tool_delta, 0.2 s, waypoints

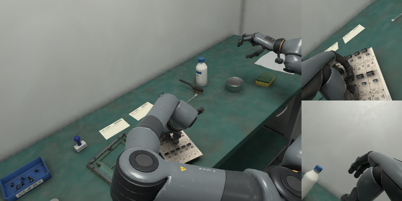R 375 503 1001, -52 65 55, -45 -76 47, 50, tips 17 13 123, 27 80 125, 6 80 124, -13 40 66. L -17 670 636, 2 100 0, 69 -1 -73, 6, tips 15 -30 108, 25 -60 108, 6 -45 64, -13 -42 57. Camera 1607, -8 59 80, 99 14 0

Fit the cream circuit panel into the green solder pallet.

R500500500t500500499i500500500m500500500r500500499 L472486497499501492494t504484492i499514492m500500500r500500500
